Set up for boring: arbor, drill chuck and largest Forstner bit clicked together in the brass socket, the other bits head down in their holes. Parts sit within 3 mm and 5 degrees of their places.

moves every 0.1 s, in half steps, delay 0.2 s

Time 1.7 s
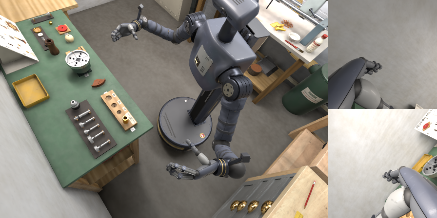C562 R471669446512488401401488490096t515488623i521606624m504606625r487607622l472604602e554723516 L534648286421496561559523578096t515512623i521394624m504394625r487393622l472396602e607724316

hold
R500496500 L500496500
R500486500e500486500 L500486500e500486500
R500472500e502472499 L500472500e501472502
R500460500e502460499 L501460502e501460502
R500452500e499454503 L501452502e499454498
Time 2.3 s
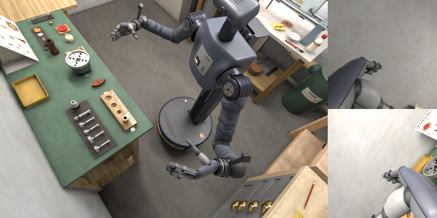C562 R471667446512488401401488490096t515488623i521606624m504606625r487607622l472604602e554722516 L534646286421496561559523578096t515512623i521394624m504394625r487393622l472396602e607722315

R500446500e496452505 L500446500e499450494
R500448500e497454504 L500448500e499452494
R500454500e498456501 L500454500e501456497
R500458500e502458499 L500458500e500458500
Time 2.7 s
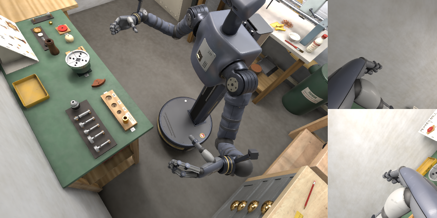C562 R471656446512488401401488490096t515488623i521606624m504606625r487607622l472604602e553712517 L534635286421496561559523578096t515512623i521394624m504394625r487393622l472396602e607713315

R502460499e502458499 L500460500e501458502
R500460500e502458499 L500460500e499458503
R500458500e502458499 L500458500e500458500
R500456500e500458500 L500456500e500458500
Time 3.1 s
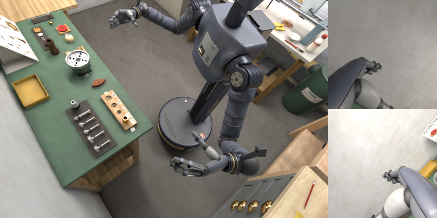C562 R471647445512488401401488490096t515488623i521606624m504606625r487607622l472604602e553703517 L534626286421496561559523578096t515512623i521394624m504394625r487393622l472396602e607703314

R500458500e502458499 L500458500e500458500
R501456502e500458500 L500456500e500458500
R501460502e502460499 L500460500e501460502
R500470500e506464495 L500468500e499464507
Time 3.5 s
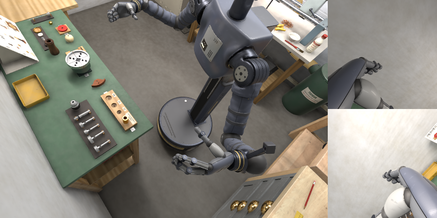C562 R471638446512488401401488490096t515488623i521606624m504606625r487607622l472604602e553693517 L534617286421496561559523578096t515512623i521394624m504394625r487393622l472396602e607694314

R500484500e508474494 L502482499e501476511
R500494500
L500500500
hold
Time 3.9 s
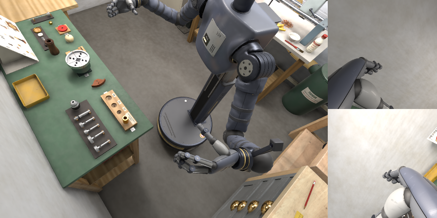C562 R471632446512488401401488490096t515488623i521606624m504606625r487607622l472604602e554686516 L534612286421496561559523578096t515512623i521394624m504394625r487393622l472396602e607687316

hold
hold
B503500500
B513500500
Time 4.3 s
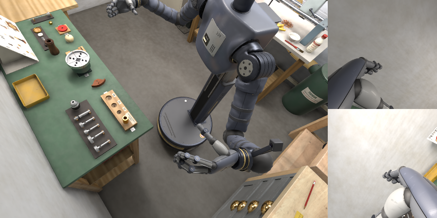C562 R471633446512488401401488490096t515488623i521606624m504606625r487607622l472604602e554686516 L534612286421496561559523578096t515512623i521394624m504394625r487393622l472396602e607687316

B528500500
B543500500
B553500500
B557500500
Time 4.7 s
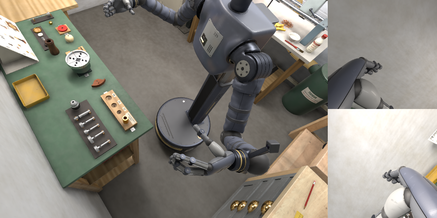C562 R466632444512488401401487490096t515488623i521606624m504606625r487607622l472604602e549686514 L529611284421496561558523578096t515512623i521394624m504394625r487393622l472396602e602687314

B556500500
B551500500
B541500500
B527500500
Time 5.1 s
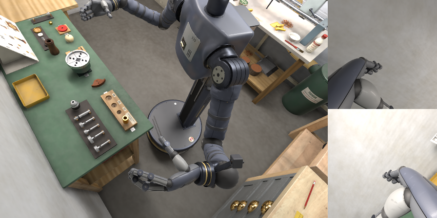C562 R441633435512488401401488490096t515488623i521606624m504606625r487607622l472604602e527686506 L504612275421496561559523578096t515512623i521394624m504394625r487393622l472396602e580687306

B512500501
B502500507
B498500519
R506496499 B499500534
